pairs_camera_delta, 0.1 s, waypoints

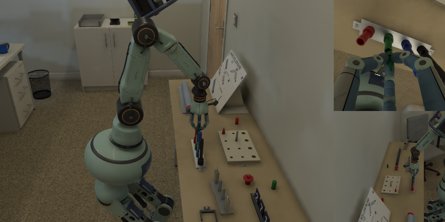R 158 79 1633, 2 87 49, -13 49 -86, 6, tips 0 -10 146, 10 6 145, -9 6 146. Base. Camera 1793, -1 -87 -49

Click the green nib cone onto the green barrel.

position x=+0 y=+0 z=+0 rotation rx=-0.7 ry=-0.1 rz=+0.3 grip=-6 thumb thumb_x=+0 thumb_y=+14 thumb_z=-7 index index_x=-16 index_y=-9 index_z=-10 middle middle_x=+16 middle_y=-11 middle_z=-11 | base forward=+0 left=+0 turn_left=+0.0
